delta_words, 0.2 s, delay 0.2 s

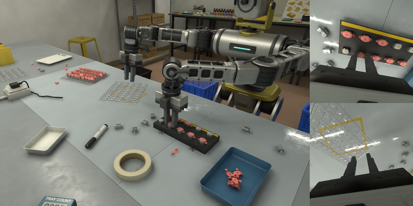R -128 375 936, -12 98 -13, 73 0 -68, 31. L 51 438 652, 0 100 0, 74 0 -67, 23. Base. Camera 486, -1 48 88, 100 2 0

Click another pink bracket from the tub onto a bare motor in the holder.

R right 0 L down 2 close 23 B500500500
